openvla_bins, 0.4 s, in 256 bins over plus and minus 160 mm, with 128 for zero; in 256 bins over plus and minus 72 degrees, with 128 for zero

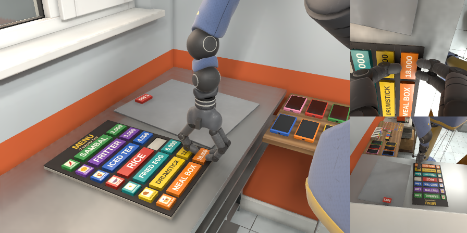R 87 122 1084, 0 87 50, 88 23 -41, 32, tips 0 -28 159, 15 27 160, -15 27 160. Base. Camera 661, 0 -87 -49

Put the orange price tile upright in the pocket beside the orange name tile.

128 125 126 128 128 128 57 128 122 130 128 134 129 128 133 129 128 128 128
